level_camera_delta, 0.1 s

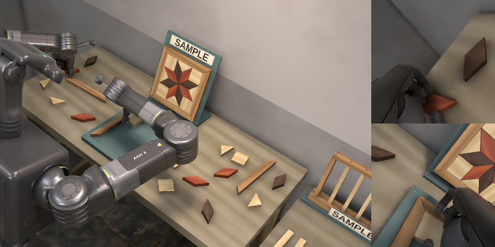R -84 1044 1164, -4 100 4, 62 0 78, 30, tips 16 16 108, 16 78 108, 6 45 63, -10 43 57, -22 41 51. L -372 1070 1449, 3 100 2, 47 0 -88, 18, tips 17 -23 106, 17 -68 107, 6 -44 73, -10 -40 66, -21 -39 59. Base. Camera 1074, 7 67 74, 99 -10 0

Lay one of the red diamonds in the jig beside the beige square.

R511488495500503500501t500499500i499501501m500499506r500498504l500499503 L500499500500500500484t501495499i501505499m500500497r500500497l500500497 B500500500
